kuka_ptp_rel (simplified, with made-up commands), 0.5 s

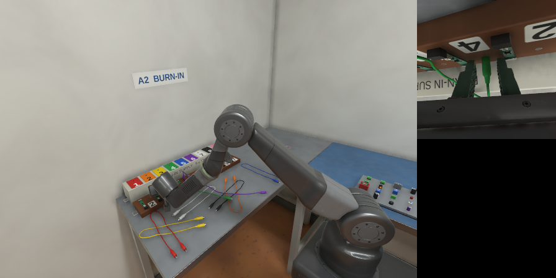R joints -34 59 75 -80 35 114, 739 295 845, 74 -18 -64, 24 97 1, 28. Torso joints 390. Base. Camera 4 563 1406, 72 -57 -39, -64 -76 -7

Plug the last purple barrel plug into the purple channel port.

PTP_REL {A1 -3.02, A2 -8.79, A3 7.75, A4 10.20, A5 3.06, A6 -11.62}
GRIP(36.6)
